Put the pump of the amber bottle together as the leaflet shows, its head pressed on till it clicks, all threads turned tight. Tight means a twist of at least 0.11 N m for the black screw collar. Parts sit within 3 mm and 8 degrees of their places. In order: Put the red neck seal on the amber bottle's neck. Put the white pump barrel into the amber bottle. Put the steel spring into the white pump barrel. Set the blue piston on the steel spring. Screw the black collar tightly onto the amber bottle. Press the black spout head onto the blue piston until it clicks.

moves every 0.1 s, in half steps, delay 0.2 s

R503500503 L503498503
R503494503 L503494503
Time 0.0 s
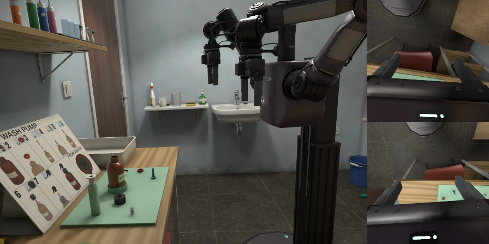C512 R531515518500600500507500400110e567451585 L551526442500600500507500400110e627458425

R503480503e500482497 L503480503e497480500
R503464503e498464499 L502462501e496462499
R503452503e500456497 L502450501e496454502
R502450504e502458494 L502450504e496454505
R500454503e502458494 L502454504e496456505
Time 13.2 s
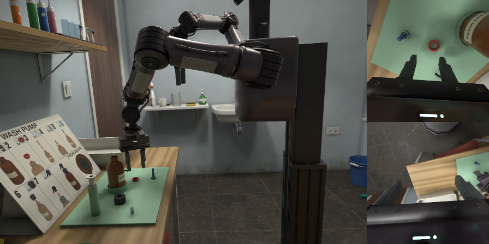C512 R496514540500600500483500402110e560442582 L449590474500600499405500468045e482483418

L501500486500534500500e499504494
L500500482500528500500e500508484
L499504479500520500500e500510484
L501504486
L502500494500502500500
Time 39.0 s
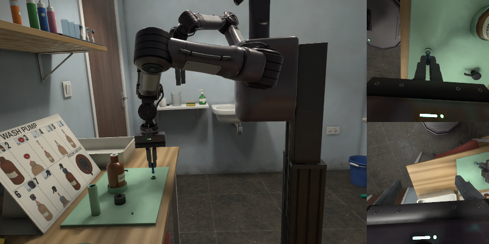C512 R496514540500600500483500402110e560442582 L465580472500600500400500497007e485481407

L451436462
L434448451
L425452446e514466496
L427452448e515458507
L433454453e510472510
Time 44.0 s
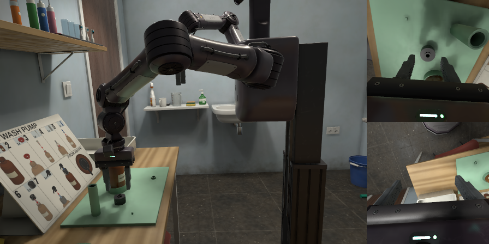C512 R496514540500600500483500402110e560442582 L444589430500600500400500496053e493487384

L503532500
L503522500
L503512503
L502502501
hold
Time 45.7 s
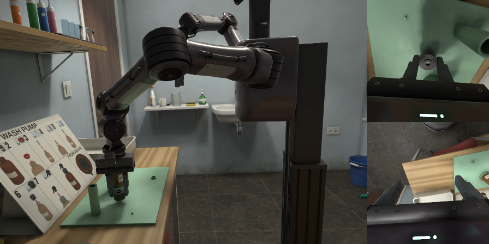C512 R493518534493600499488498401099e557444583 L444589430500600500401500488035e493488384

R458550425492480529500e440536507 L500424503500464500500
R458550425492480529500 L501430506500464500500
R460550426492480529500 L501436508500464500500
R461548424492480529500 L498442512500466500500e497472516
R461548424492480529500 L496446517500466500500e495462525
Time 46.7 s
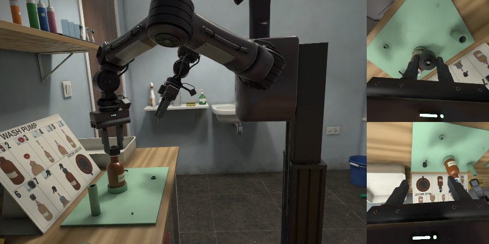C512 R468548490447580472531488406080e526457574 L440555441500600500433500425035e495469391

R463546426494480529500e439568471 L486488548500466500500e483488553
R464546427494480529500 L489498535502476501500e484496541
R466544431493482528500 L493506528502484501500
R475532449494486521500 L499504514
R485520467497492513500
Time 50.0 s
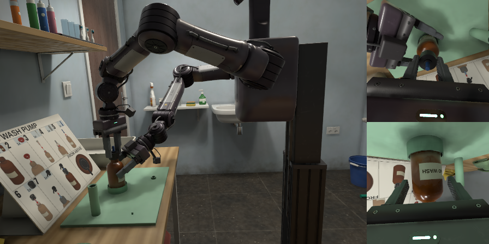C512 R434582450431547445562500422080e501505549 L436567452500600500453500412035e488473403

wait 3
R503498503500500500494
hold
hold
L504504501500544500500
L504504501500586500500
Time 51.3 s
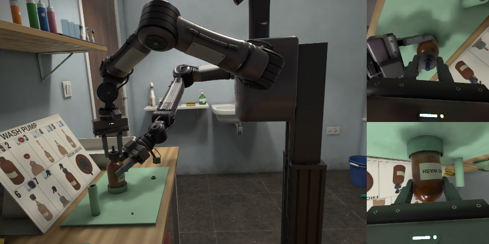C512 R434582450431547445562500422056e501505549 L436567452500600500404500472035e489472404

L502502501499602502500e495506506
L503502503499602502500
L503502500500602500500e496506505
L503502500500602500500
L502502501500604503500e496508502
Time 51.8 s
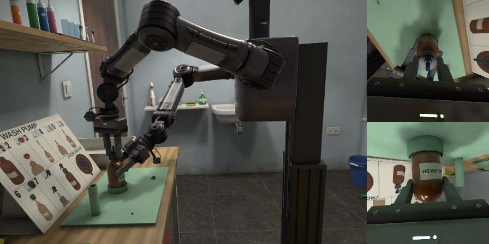C512 R434582450431547445562500422056e501505549 L436567452500600500422500563035e488472404

L503502503500604503500
L502500501500602500500e496508505
L503500503500602500500
L503500503500602500500e497506503
L503500503500602500500
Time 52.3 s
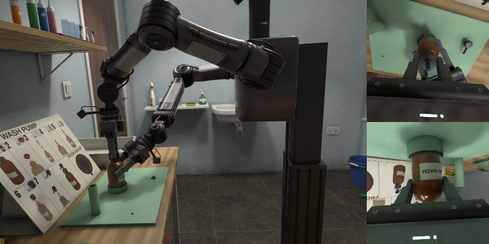C512 R434582450431547445562500422056e501505549 L436568452500600500518500598035e489471404

L502500501500602500500e495506506
L503500503500602500500
L503500503500600500500e497504503
L503500503500600500500
L503500503500602500500e496506505
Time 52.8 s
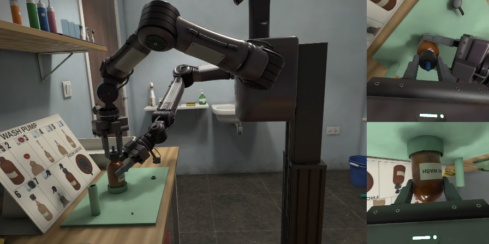C512 R434582450431547445562500422056e501505549 L436568452500600500591500540035e488472404

L503500503500602500500e494512501
L503500503500600500500
R503500500 L503500503500600500500
L503498503500594500511
L503498503500560500500
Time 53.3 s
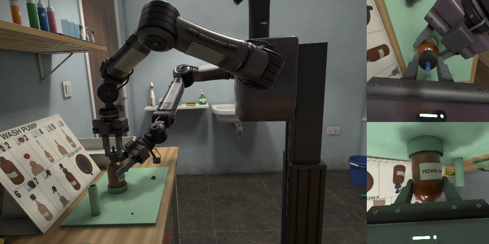C512 R434582450431547445562500421056e501505549 L436568452500600500585500448035e489470405

hold
hold
L503498500500492500500
L503498500500454500500
L503498500500414500500
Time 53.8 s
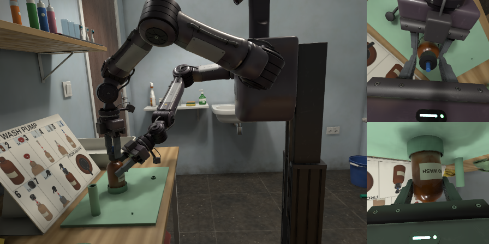C512 R434582450431547445562500422056e501505549 L436568452500600500569500428046e489469405

L502498501500396500500
L502500501500394500500
L504500501500394500500
L504498501500394500500
L503498500500394500500
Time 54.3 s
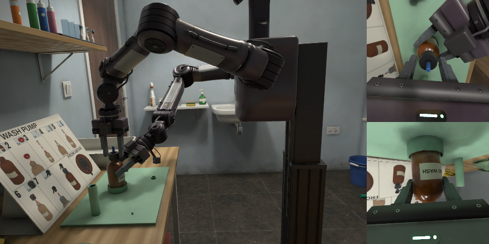C512 R434582450431547445562500422056e501505549 L436568452500600500599500514046e488475402

L502498501500394500500e495510506
L503498503500394500500
L503498503500394500500e498498509
L503498500500392500500
L504498501499392502500e498498509
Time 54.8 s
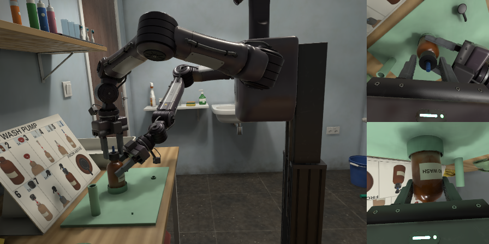C512 R434582450431547445562500422056e501505549 L436568452500600500540500592046e487478401

L504500501500394500500
L503498503500394500500e496502507
L502498501500394500500e497498510
L502498501500394500500e497498510
L503498500500394500500e496502507
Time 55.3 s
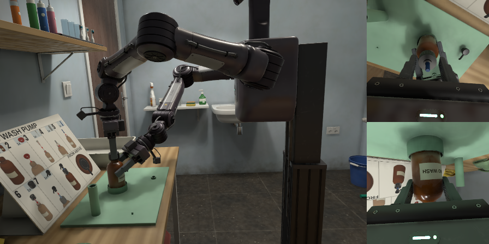C512 R434582450431547445562500422056e501505549 L436568452500600500442500582046e487478401

L504498501500394500500e496502507
L503498503500394500500e496504507
L502498501500394500500e498498509
L503498500500394500500
L504498501500394500500e496508505
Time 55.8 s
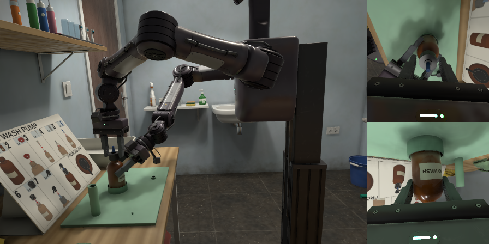C512 R434582450431547445562500422056e501505549 L436568452500600500400500504046e487477401

L504500501500392500500e497498510
L502498501500394500500
L503498503500394500500e496502507
L503500500500394500500
L502498501500394500500e495514503
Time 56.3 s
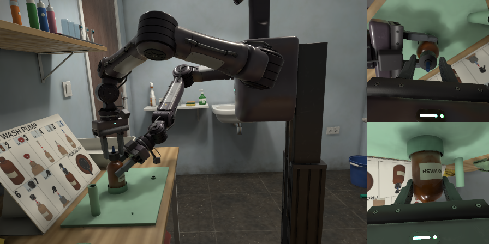C512 R434582450431547445562500422056e501505549 L436568452500600500445500417046e487478401

L503498500500400500500e496508505
L504498501500438500500
L504498501500480500500
hold
L502498501500500500484
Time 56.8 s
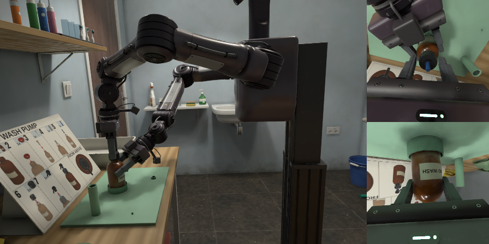C512 R434582450431547445562500422056e501505549 L436568452500600500520500402046e487480401

hold
hold
hold
hold
hold
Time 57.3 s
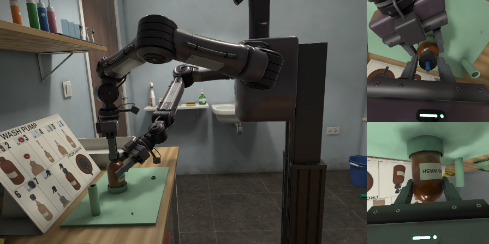C512 R434582450431547445562500422056e501505549 L436568452500600500520500402035e487480401

L503498503500500500494
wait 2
L503498503500546500500
L503498503500590500500e501484511
L503498503500604500500
L503498503500606500500
L503498503500606500500e503480515
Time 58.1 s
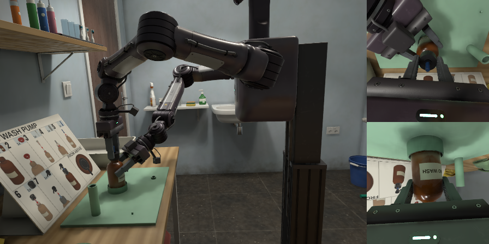C512 R434582450431547445562500422056e501505549 L436568452500600500457500410035e487477402

L503498503500606500500
L503498503500606500500
L503498503500604500500e498496509
L503498503500604500500
L502498501500604500500e498502506
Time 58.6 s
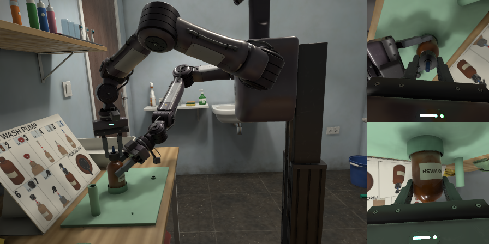C512 R434582450431547445562500422056e501505549 L436568452500600499402500479035e488472404

L503498503500606500500e496508502
L503498503500606500500
L502498501500606500500e496506505
L503498503500606500500
L502498501500604500500e496506505
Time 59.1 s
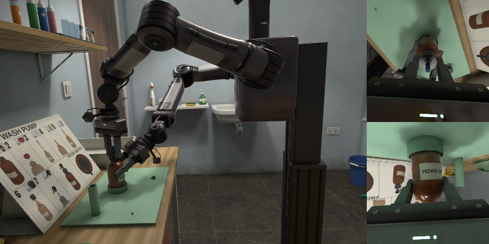C512 R434582450431547445562500421056e501505549 L436568452500600500430500571035e488472404

L503498503500604500500
L502498501500606500500e498502506
L503498503500606500500e495508506
L503498503500606500500
L503498503500606500500e498502506
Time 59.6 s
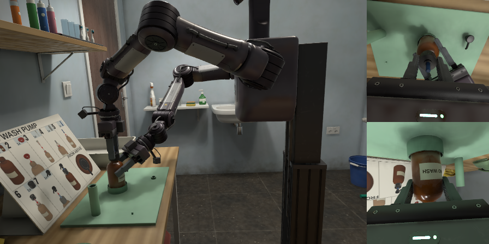C512 R434582450431547445562500421056e501505549 L436568452500600500523500597035e488472404

L503498503500604500500
L502498501500606500500e495508503
L502498501500606500500
L502498501500604500500e496506505
L503498503500606500500
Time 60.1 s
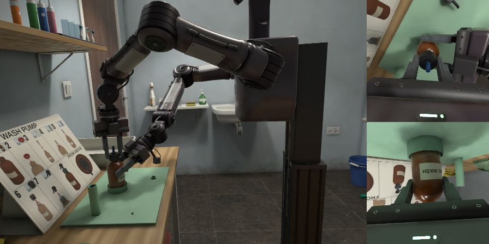C512 R434582450431547445562500421056e501505549 L436568452500600500595500532035e488472404

L503498503500606500500e498504506
L503498503500606500500
L503498503500598500512
L503498503500560500500
L503498503500520500500
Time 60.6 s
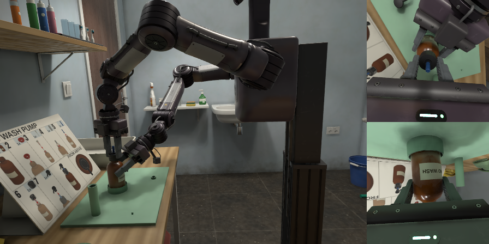C512 R434582450431547445562500421056e501505549 L436569452500600500579500438035e489470405

hold
hold
hold
L503498500500492500500
L503498500500454500500
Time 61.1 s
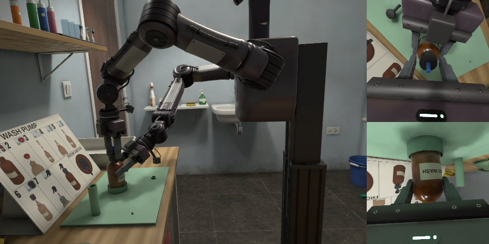C512 R434582450431547445562500422056e501505549 L436568452500600500573500431047e489470405

L503500500500414500500
L503500500500398500500
L502498501500394500500
L503498503499394502500
L504498501499394502500
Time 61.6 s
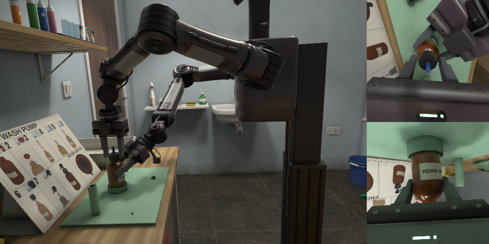C512 R434582450431547445562500422056e501505549 L436568452500600500600500509047e488475403

L504498501500394500500
L503500500500394500500e495508506
L502500501500394500500e496502507
L503498503500394500500e498496509
L503498500500392500500
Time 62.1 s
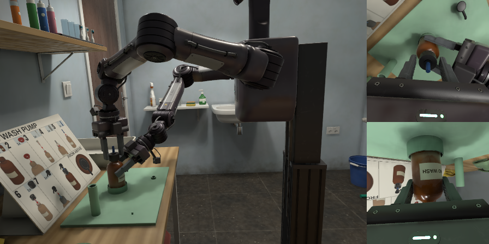C512 R434582450431547445562500422056e501505549 L436568452500600500553500585047e487479401

L502498501500392500500e498498509
L504500501500394500500
L503498503499394502500e498498509
L502498501500394500500
L502496501500394500500e496502507
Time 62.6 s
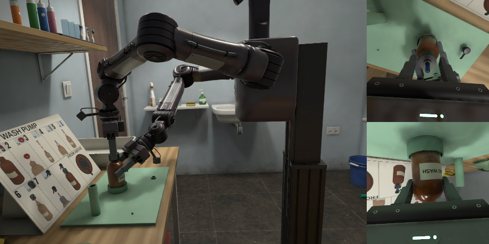C512 R434582450431547445562500422056e501505549 L436569452500600500446500584047e487478401

L504498501500394500500e496500507
L504498501500394500500e496502507
L503500500500394500500e496502507
L502500501500392500500e498498509
L503498503500394500500e496504507
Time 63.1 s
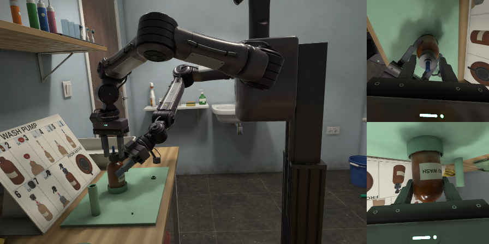C512 R434582450431547445562500422056e501505549 L436569452500600500400500498047e487478401

L503498503500394500500e496502507
L502498501500394500500e498502506
L504498501500394500500e496508505
L504498501500394500500e496502507
L503498500500392500500
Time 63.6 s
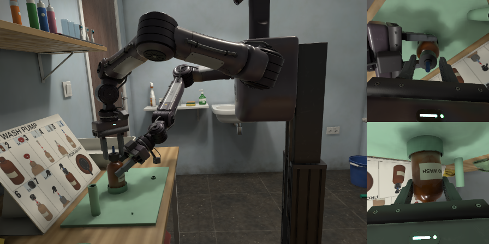C512 R434582450431547445562500422056e501505549 L436569452500600500449500414047e487479401

L502498501500394500500
L503500500500402500500e495516503
L502498501500438500500
L503498503
hold
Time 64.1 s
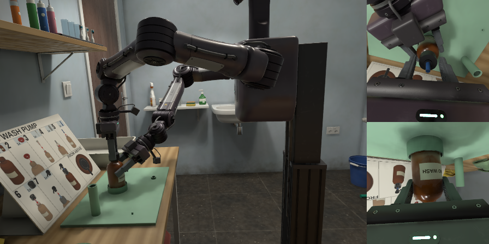C512 R434582450431547445562500422056e501505549 L436568452500600500525500403047e487481400

L504498501500500500483
hold
L502498501
hold
hold
hold
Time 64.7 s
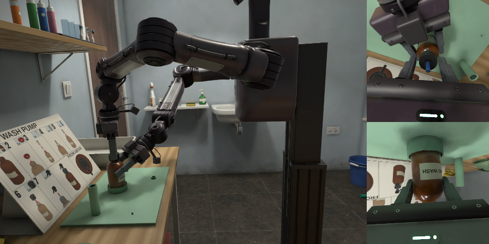C512 R434582450431547445562500422056e501505549 L436569452500600500525500403036e486481400

hold
L503498503500500500494
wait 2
L503498503500546500500
L503498503500590500500
L503498503500604500500e501482511
L503500503500606500500
L503500503500606500500
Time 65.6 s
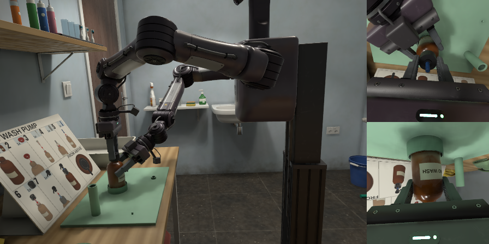C512 R434582450431547445562500422056e501505549 L436569452500600500482500402035e487479401

L503498503500606500500e503480515
L503500503500606500500
L503498503500606500500
L503498503500606500500
L503500503500604500500e498496509
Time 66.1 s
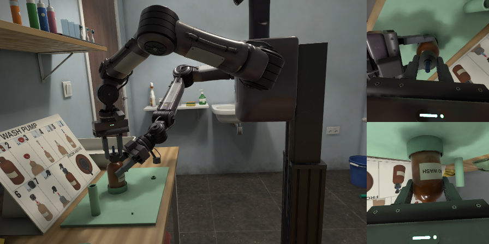C512 R434582450431547445562500422056e501505549 L436569452500600500404500473035e488473404

L503498503500588500500e494512501
L502498501500572500500
R502498501 L502498501501566498500
L502498501500564500500e498502506
L503498503500562500500
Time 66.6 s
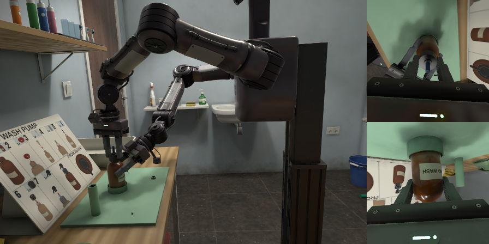C512 R434582450431547445562500421056e501505549 L436569452500600500411500546035e488472404

L503498503500558500500
L503498500500538500500
hold
hold
L502498501
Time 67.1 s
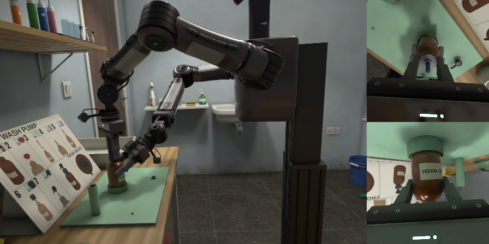C512 R434582450430547446561500421057e501505549 L436569452500600500440500580035e488472404

R503498500499498502523 L502498501499502502511
hold
hold
R502498501
hold
hold
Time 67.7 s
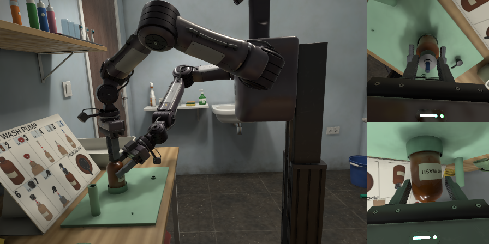C512 R434582449430547446562500421080e501505549 L436569452500600500441500581046e488472404

R505496504 L504496501
R514490511 L504484501
R526482522 L503468503500502500500
R546468538 L502442507500506500500
R561456555501500498500e516458562 L501426514500508500496e504484511
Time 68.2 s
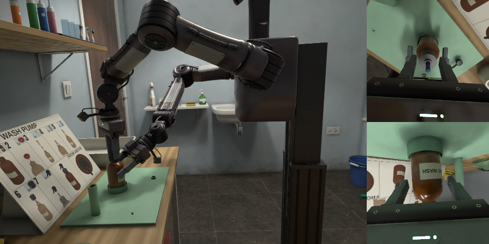C512 R435581451431547445562500421080e501503552 L436567452500600500441500581046e489470404

R560454572502504494500e524448569 L499444536500510500500e501478534
R552456581506506489500e531450569 L494476555500510500500
R542458591509508486500e540452574 L486506574500510500500
R535462596508512484500e547452572 L483532587500510500500
R532462596508512484500e552452566 L483544590500510500500
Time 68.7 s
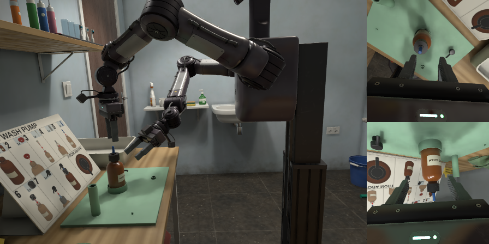C512 R450570469432552449559499420080e509490572 L435554461500600500448500586042e489466414

R535462596511512483500e557454562 L486550584500510500500
R535460596511512483500e561456555 L491562568502510501500
R535460596510512482500e566460552 L496578546500510503500
R535462596511512480500e570466550 L498588522500510503500e483572533
R535462593511512480500e571472545 L501586506502508501500
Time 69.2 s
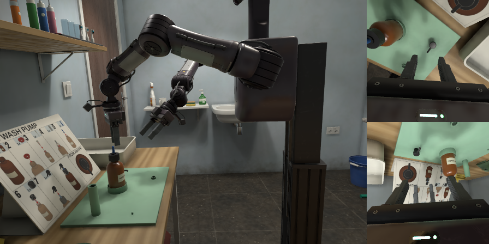C512 R459559496436566461550498413080e527477589 L430570483501600500457501590042e484478435

R535460593511512483500e574478540 L501566496502506501500
R534460595511512483500e575486538 L501540496
R536460594510512482500e573492531 L503518497
R534462588510512482500 L504504498500500500500
R525472567509510486500
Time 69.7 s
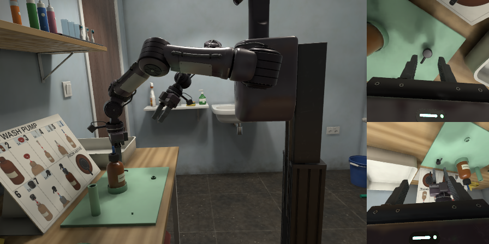C512 R469549522444579474540499409080e549472601 L430587485500600500462500593042e482488437

R514482543506506492500
R508492519
hold
R501498498
hold
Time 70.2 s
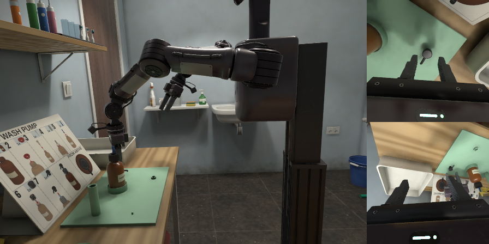C512 R473544535450584481535500406080e556473604 L430588485500600500462500593042e482488437

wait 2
R501498496
L504498495
hold
R503498497
hold
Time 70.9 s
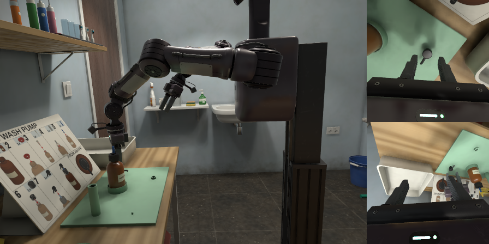C512 R473543535450584481535500406080e556473604 L430588485500600500462500593042e482488437

hold
R503498497 L503508497
L501518496
L501528496
L501532498
L501530498e498532512
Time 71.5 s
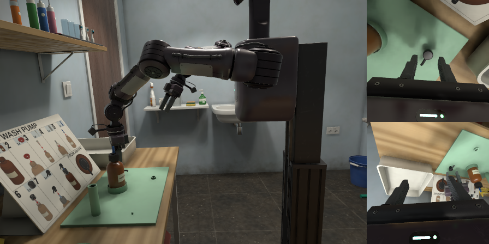C512 R473543535450584481535500406080e556473604 L430590484500600500462500593042e481491437

L503520497e496528505
L503510497e498516506
Le498510506
hold
L503498497500500500472
